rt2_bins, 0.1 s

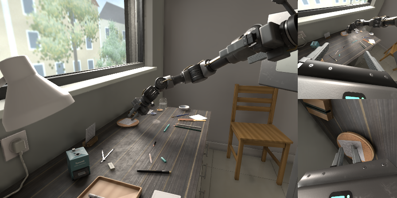R 563 -684 44, 55 -33 -77, -44 67 -60, 24. L 378 -23 440, 22 -88 -41, -97 -18 -15, 110. Camera 770 412 461, -27 -93 -26, -96 28 -1

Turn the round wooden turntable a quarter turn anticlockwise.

0 129 127 128 128 128 128 199 128 128 128 128 128 128 0
